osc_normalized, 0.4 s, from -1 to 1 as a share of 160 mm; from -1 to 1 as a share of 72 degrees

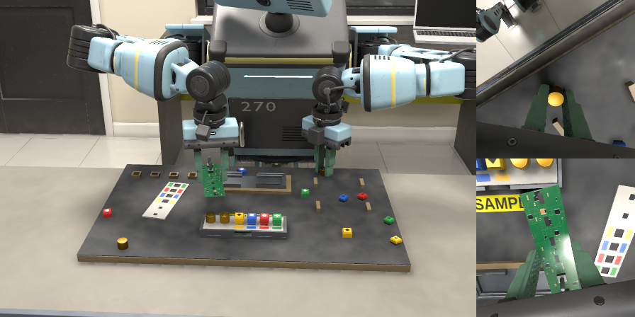R 491 -138 85, 1 0 -100, 19 -98 0, 41. L 344 112 32, 0 0 -100, 71 71 0, 19. Base. Camera 1578 -5 644, -90 -6 -43, -6 100 -1

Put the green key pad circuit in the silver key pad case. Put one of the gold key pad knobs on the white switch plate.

[-0.267, 0.226, -0.014, -0.003, 0.005, 0.532, 0.41, 0.000, 0.000, 0.000, 0.000, 0.000, 0.000, 0.81, 0.000, 0.000, 0.000]
